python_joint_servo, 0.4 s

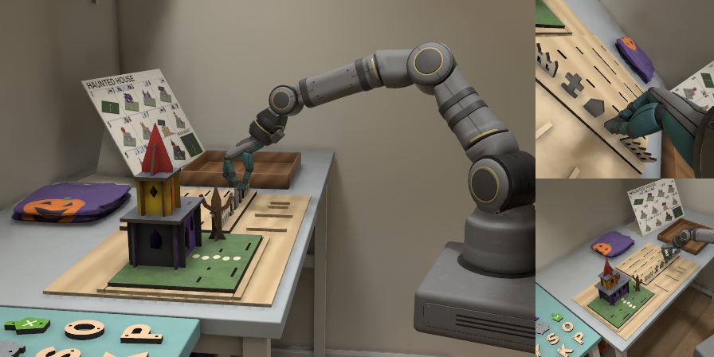R joints 35 37 40 81 -14 34 -16, 618 -20 53, 0 0 -100, 96 29 0, 0, tips 13 31 105, 18 43 106, 4 45 105. Torso joints 401. Base. Camera -56 1245 415, 42 -88 -23, -90 -43 -1
arm.servo_j([0.617, 0.646, 0.696, 1.415, -0.243, 0.602, -0.285])
arm.gripper.move(0.000)
arm.move_thumb(0.013, 0.031, 0.105)
arm.move_index(0.018, 0.043, 0.106)
arm.move_middle(0.004, 0.045, 0.105)
torso.move(0.401)
base.move(0.000, 0.000, 0.000)

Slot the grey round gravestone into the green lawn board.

arm.servo_j([0.619, 0.631, 0.704, 1.386, -0.233, 0.644, -0.289])
arm.move_thumb(0.014, 0.039, 0.102)
arm.move_index(0.018, 0.039, 0.104)
